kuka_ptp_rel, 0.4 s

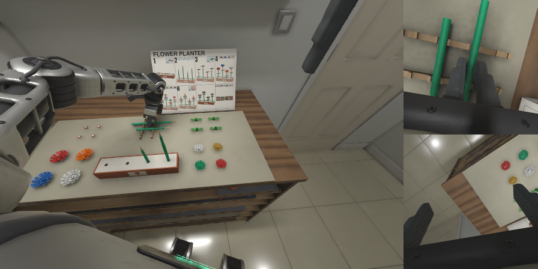R joints 148 35 -106 104 -41 98 -114, 318 -123 409, 0 0 -100, 0 100 0, 110. L joints 88 39 -115 63 -95 82 -44, 518 390 27, -13 35 -93, 94 34 0, 14. Torso joints 435. Base. Camera 117 20 468, 65 17 -74, 26 -97 0

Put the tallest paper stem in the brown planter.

L: PTP_REL {A1 0.67, A2 0.64, A3 0.29, A4 0.72, A5 0.25, A6 0.38, A7 -0.21}
L: GRIP(0.0)
